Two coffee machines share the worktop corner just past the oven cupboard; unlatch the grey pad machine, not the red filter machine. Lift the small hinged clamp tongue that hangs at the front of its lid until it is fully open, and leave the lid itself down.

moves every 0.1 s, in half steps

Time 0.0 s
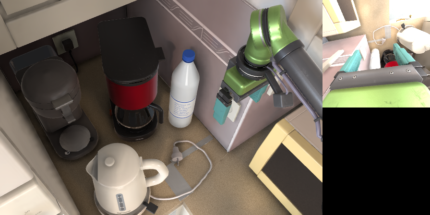C555 R545637346500600500418500442094e583604283

hold
R494502501502494502500
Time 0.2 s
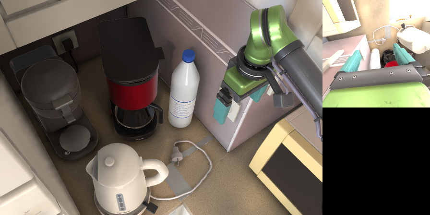C555 R545637346500600500419500442094e583604283

R484506502504484502493
R466510503510468505500
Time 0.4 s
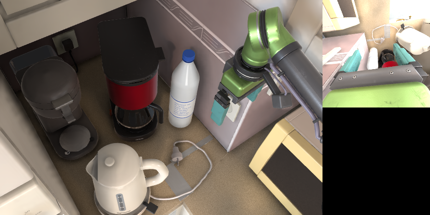C555 R543638347498600502424500435094e583604282

R447516503515452508487
R434518499521438508500
